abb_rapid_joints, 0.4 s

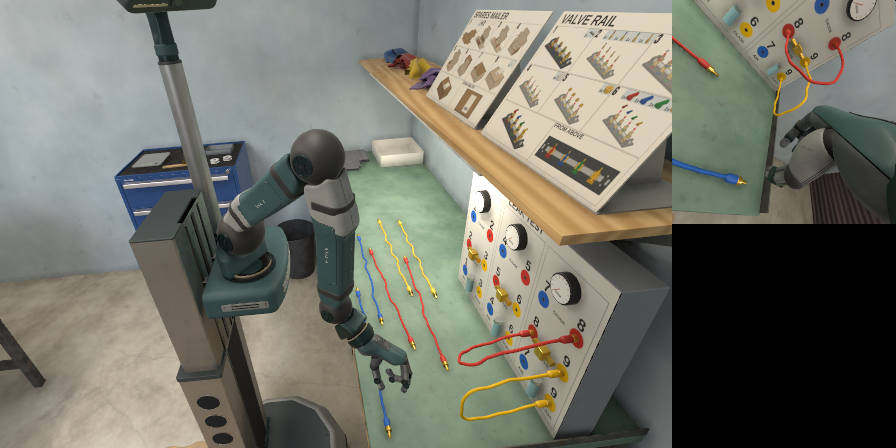R joints 36 41 143 -51 -22, 391 -242 133, 3 -30 -95, 94 -32 13, 22, tips 15 21 124, 15 73 125, 7 44 74. Torso joints 780. Base. Camera 264 -769 909, 3 86 -52, 100 -7 -6
MoveAbsJ [36.4,41.2,142.7,-50.7,-22.3], vmax, fine, tool0;
g_MoveTo 22.1;
Set_thumb [15.1,21.0,124.2];
Set_index [15.0,72.5,125.1];
Set_middle [6.6,43.7,74.2];
Set_torso [780.5];
Set_base [0.0,0.0,0.0];

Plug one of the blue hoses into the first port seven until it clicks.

MoveAbsJ [36.0,57.3,141.9,-66.7,-45.6], vmax, fine, tool0;
g_MoveTo 22.3;
Set_thumb [14.9,20.2,124.1];
Set_index [14.9,72.2,125.1];
Set_middle [6.6,43.8,74.3];
Set_base [0.2,0.0,0.0];
